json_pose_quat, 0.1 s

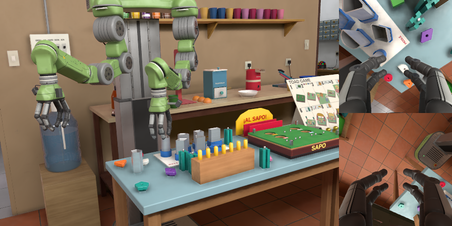R 337 -502 1000, 0 0 -100, -58 82 0, 34, tips 19 -25 146, 18 25 146, -18 25 146, -18 -25 146. L 411 -117 922, -1 2 -100, 70 -71 -2, 41, tips 18 28 146, 18 -29 146, -18 -28 147, -18 28 147. Base. Camera 1460 -588 1236, -88 43 -20, 45 89 -5
{"right": {"position": [0.337, -0.502, 1.000], "rotation": [0.001, -0.302, 0.953, 0.001], "gripper": 0.034, "thumb": [0.019, -0.025, 0.146], "index": [0.018, 0.025, 0.146], "middle": [-0.018, 0.025, 0.146], "ring": [-0.018, -0.025, 0.146]}, "left": {"position": [0.411, -0.117, 0.922], "rotation": [0.009, -0.925, -0.379, 0.000], "gripper": 0.041, "thumb": [0.018, 0.028, 0.146], "index": [0.018, -0.029, 0.146], "middle": [-0.018, -0.028, 0.147], "ring": [-0.018, 0.028, 0.147]}, "base": [0.000, 0.000, 0.000]}

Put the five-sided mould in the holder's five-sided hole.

{"left": {"position": [0.424, -0.168, 0.920], "rotation": [0.001, -0.922, -0.387, -0.003], "middle": [-0.018, -0.028, 0.146], "ring": [-0.018, 0.029, 0.146]}}
